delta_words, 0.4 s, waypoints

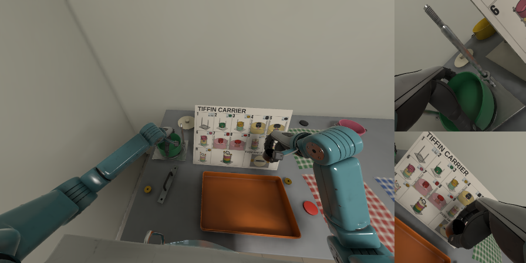R 273 420 269, 0 100 0, 9 0 100, 37, tips 15 19 124, 21 71 126, 4 70 125. L -144 559 420, 0 100 1, -6 1 -100, 96, tips 15 24 117, 22 -111 120, 4 -110 124. Base. Head 5 48. Camera 621, 0 74 67, 100 0 0

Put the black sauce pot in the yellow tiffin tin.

R right 0 close 15t501516496i499490498m500495499 L down 3t497485505i499522506m500518502 B500500500
